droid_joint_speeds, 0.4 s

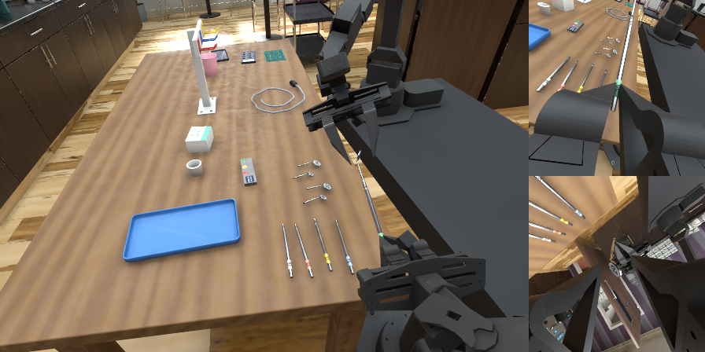R joints 41 5 117 81 40 -82, 320 -68 996, 3 87 -49, -91 22 34, 37. L joints 38 18 118 95 48 52, 331 67 925, -5 -90 -43, -100 5 2, 5. Camera 537 320 1315, -10 -76 -64, -98 19 -7

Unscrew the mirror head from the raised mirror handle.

[-0.02, 0.02, -0.01, 0.04, 0.02, 2.13, 0.45, 0.00, 0.00, 0.00, 0.00, 0.00, 0.00, 0.99]
